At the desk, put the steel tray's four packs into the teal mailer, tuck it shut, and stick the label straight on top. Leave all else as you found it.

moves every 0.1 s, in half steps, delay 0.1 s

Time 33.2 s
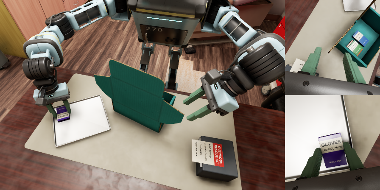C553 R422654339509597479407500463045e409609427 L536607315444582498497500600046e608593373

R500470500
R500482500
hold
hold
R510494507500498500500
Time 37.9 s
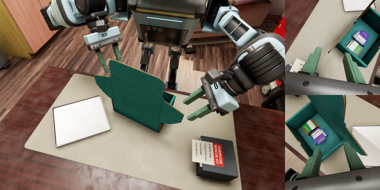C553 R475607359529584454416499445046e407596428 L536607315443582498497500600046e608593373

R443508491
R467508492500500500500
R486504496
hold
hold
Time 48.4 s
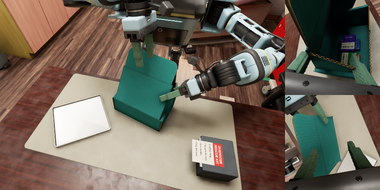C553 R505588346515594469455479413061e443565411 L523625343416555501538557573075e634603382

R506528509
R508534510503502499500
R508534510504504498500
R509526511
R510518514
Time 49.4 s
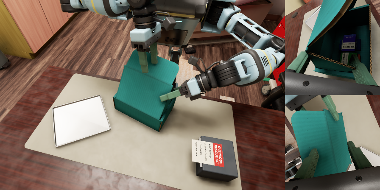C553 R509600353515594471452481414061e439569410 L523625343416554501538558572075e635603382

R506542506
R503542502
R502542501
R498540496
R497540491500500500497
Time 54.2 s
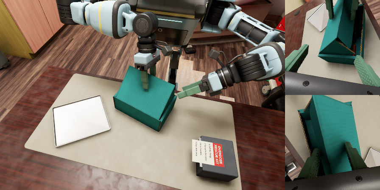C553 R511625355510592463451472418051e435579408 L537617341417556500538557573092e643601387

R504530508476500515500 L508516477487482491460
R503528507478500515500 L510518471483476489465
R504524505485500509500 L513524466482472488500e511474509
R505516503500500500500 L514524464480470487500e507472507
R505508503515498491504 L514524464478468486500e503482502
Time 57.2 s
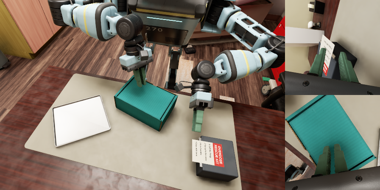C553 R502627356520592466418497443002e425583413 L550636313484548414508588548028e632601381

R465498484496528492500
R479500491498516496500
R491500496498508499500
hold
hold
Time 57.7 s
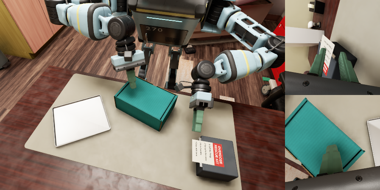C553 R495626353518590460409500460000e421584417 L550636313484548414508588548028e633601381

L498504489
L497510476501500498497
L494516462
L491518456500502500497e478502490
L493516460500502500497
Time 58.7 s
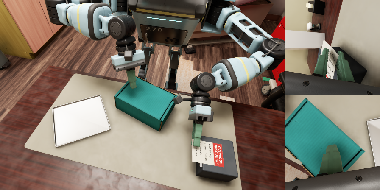C553 R495626353518590460409500459000e421584417 L548640301484549414509587548016e627602378

L499500497500500500497
L499500497500500500497
L499500497500500500497
L498500499500500500497
hold
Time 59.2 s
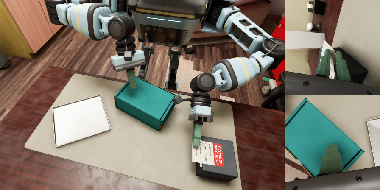C553 R495626353518590460409500459000e421584417 L548640301484549414509587548008e627602378

L500500500500500500497
hold
hold
hold
hold
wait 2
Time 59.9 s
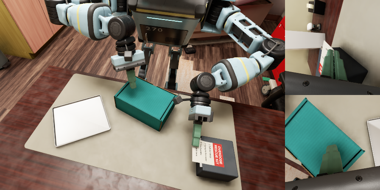C553 R495626353518590460409500459000e421584417 L548639301484549414509587548000e627602378

hold
L503500499
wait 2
L504490498
L506476499
L508460498
L507450500
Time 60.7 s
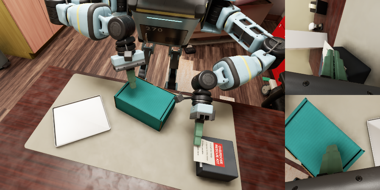C553 R495626353518590460409500459000e421584417 L549636301484549414509587548000e628601378

L503446502500504500500
L500448507500508500500
L486460522500524500500e529476514
L469478540500544500500e536480519
L462492550500554500500
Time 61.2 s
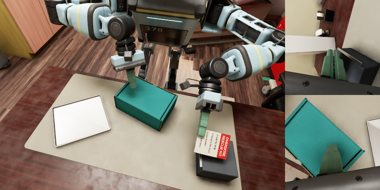C553 R495626353518590460409500459000e421584417 L547623304472548417516587546000e632595380

L460498553500556500500
L458504556503556499500
L460504557503556499500
L465500553500552500500e514472512
L472500546500546500500
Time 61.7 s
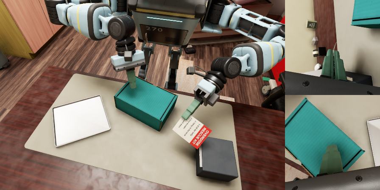C553 R495626353518590460409500459000e421584417 L537623320434549442537587532000e641592385

L472500542501542498500
L474502540501538498500e501512498
L474504543502538501500e497542493
L475504546502542501500e496564492
L470498552500550500500e484564487
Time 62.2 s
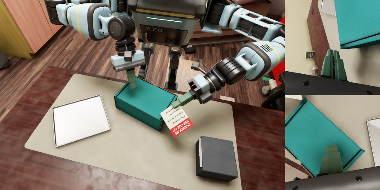C553 R495626353518590460409500459000e421584417 L530622331418548471546588516000e641592386

L468506563501556498500
L467498564500558500500
L469498566500560500500
L471500562500558500500
L472504561502556501500
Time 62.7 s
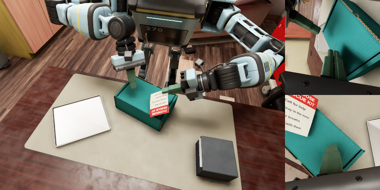C553 R495626353518590460409500459000e421584417 L521622348414549517548587491000e633605381

L478516555502550501500
L483524544500540500500
L492528523500522500500
L497524508500508500500e491508499
L499516502e500498500
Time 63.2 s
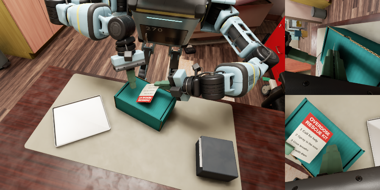C553 R495626353518590460409500459000e421584417 L517628359425548545541588475000e621611377

Le500498500
R500500500
hold
R502502497
R508508488 L501504498
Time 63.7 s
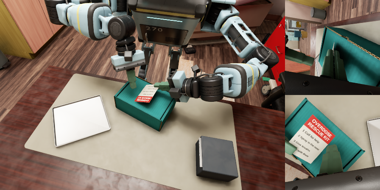C553 R495626353518590460409500459000e421584417 L517629359425548545541588475000e621611377

R515518481 L501506498500502500500
R519534474 L501508496
R518542473 L498508496500502500500
R511538483 L499508497
R503530495 L500504500500502500500
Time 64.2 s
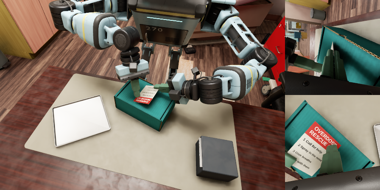C553 R499633348518590460409500459000e425587413 L517630358426548546541588475000e620612377

R502522501 L500502500
R499516502 L500500500500500500509
hold
hold
hold
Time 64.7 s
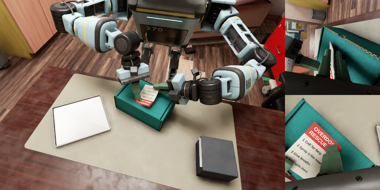C553 R499637347518589459409500459000e425589412 L517631358426548547541588474009e619612377

hold
hold
L503500499
L509500504
L519500510
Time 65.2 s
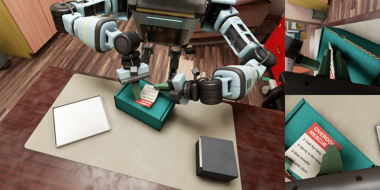C553 R499637347518589459409500459000e425589412 L517631358426548547541588474009e620612377

L532500517
L541496515500500500521
L544488510
R497510501 L547474502500502500540
R497498501 L555454489500502500540e534470510
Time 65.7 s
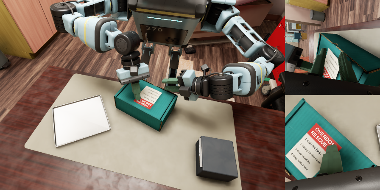C553 R499637347518589459409500459000e425589412 L527629362426548547541588474034e629612380

R509486504 L559440479500500500529e529468510
R542484516 L554440476e520470506
R561494524 L546450478
R542512516e523494487 L533466483
R514520504 L517480489
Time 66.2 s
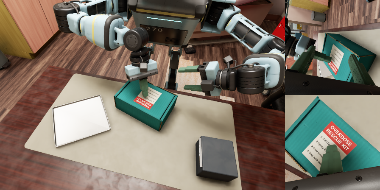C553 R508635351518590460409500459000e430588410 L542615356426548547541587474070e636605382

R500518500 L505492496
R500514500
hold
R498510499
R498498499
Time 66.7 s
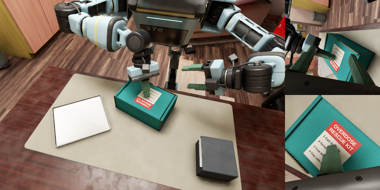C553 R509637351518589459409500459000e431588409 L543613356426549547541587474070e636603383

R504486508
R518484531
R527496546
R520510532
R507520512
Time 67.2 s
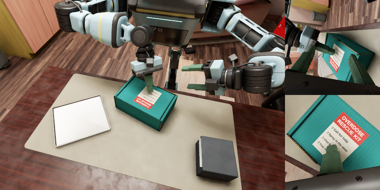C553 R513635357518590460409500459000e431586409 L543613356426548547541587474070e636603383

R500520500
R500514500
hold
hold
hold
R500502500
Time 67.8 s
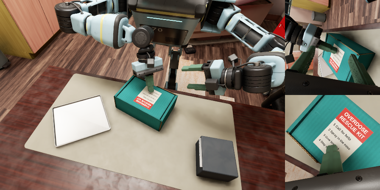C553 R513637358518589459409500459000e431587409 L543613356426549547541587474070e636603383

R497488501503502499540
R487464508500508500540
R470444521498514499540e478464519
R444444537498524499540e460460536
R426454550498534499535e449466545
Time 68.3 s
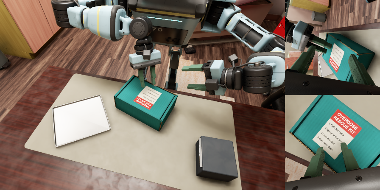C553 R508629361515589458406500467042e429583411 L543613356426548547541587474070e636603383

R428464548497534501500
R439468541497528501500
R459480530498520499500
R475488517500512500500
R488496507
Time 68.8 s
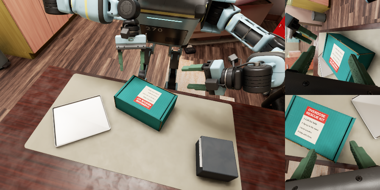C553 R492620372504588453400500492070e418577422 L543613356426548547541587474070e636604383

hold
R500500500500500500500
hold
hold
hold
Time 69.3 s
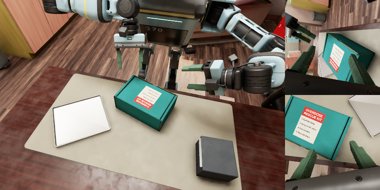C553 R491620372503588453400500493070e417577423 L543613356426548547541587474070e636604383

hold
hold
hold
hold
hold
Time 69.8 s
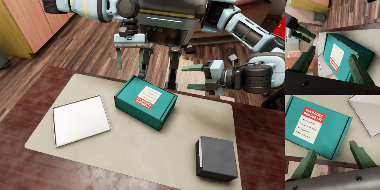C553 R491620372503588453400500493070e417577423 L543613356426548547541587474070e636604383

done
